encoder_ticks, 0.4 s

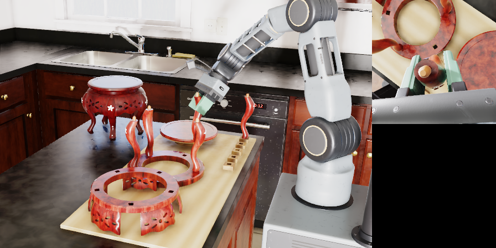R joints 37 13 113 46 58 71, 459 -159 1093, 43 43 -79, 71 -70 0, 30. Torso joints 548. Base. Camera 56 1137 1519, 30 -89 -33, -94 -33 2
2470,2194,3333,2566,2709,2859,30,548,0,0,2048

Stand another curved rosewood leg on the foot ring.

2408,2271,3264,2543,2763,2782,0,548,0,0,2048
